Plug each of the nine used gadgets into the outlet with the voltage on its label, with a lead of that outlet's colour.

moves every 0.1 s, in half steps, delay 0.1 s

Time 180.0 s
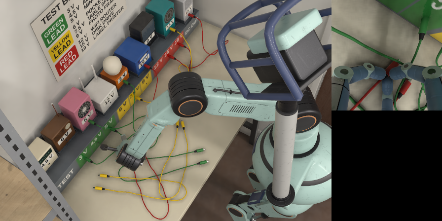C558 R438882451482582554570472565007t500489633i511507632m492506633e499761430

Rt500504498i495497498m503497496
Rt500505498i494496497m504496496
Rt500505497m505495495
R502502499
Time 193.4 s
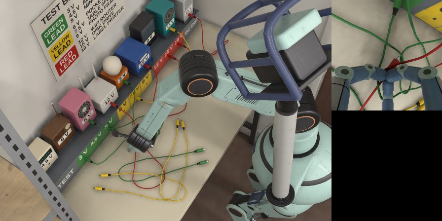C558 R450873456486588545570477568002t500491632i506503630m491507632e507747438

hold
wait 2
R502496504
R508476516502496499500
R516454534503492501500
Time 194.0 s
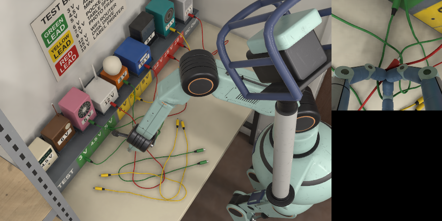C558 R451873456486588545570477568002t500491632i506503630m491507632e507746438

R526438550503490501500
R531428561505488502500
R535436570507488501500
R541448580507486501500
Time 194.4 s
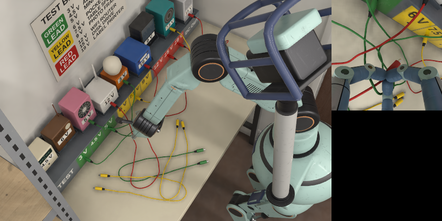C558 R456858468481586546564475573002t500491632i506503630m491506632e520732445

R542468588508484503500
R544484592508484503500
R545494594506484504500
R547500593506484504500
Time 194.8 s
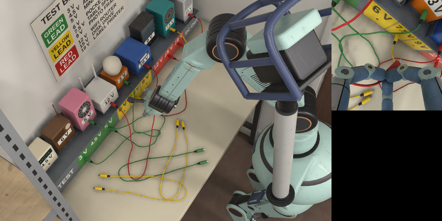C558 R464852485474584548557473578002t500491632i506503630m491506632e527727452

R548500597508484503500
R547500593508484503500
R547500593507484505500
R546502596507484505500
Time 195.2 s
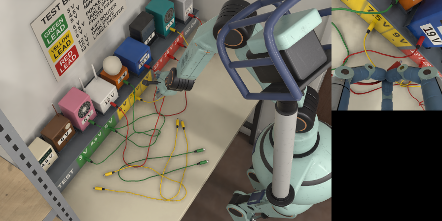C558 R474852506466581548548470583002t500491632i506504630m491506632e533724462

R541512596506482504500
R535522587506484504500
R521518552504490503500
hold
